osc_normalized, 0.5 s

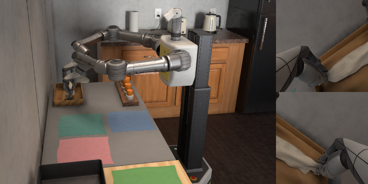R 739 -247 73, 1 0 -100, 100 0 1, 0, tips 17 40 135, 26 55 136, 9 55 135, -11 52 132. L 735 -42 74, 2 1 -100, -100 0 -2, 0, tips 17 -42 134, 26 -53 136, 4 -50 134, -11 -51 131. Base. Camera 728 1896 853, -21 -90 -38, -98 21 3

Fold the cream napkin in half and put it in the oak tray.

[0.002, 0.002, 0.020, 0.000, 0.000, 0.000, 1.00, 0.000, 0.000, 0.000, 0.000, 0.000, 0.000, 0.000, 0.000, 0.000, 0.000, 0.000, 0.000, 0.004, 0.001, 0.022, 0.000, 0.000, 0.000, 1.00, 0.000, 0.000, 0.000, 0.000, 0.000, 0.000, 0.000, 0.000, 0.000, 0.000, 0.000, 0.000, 0.000, 0.000, 0.000]
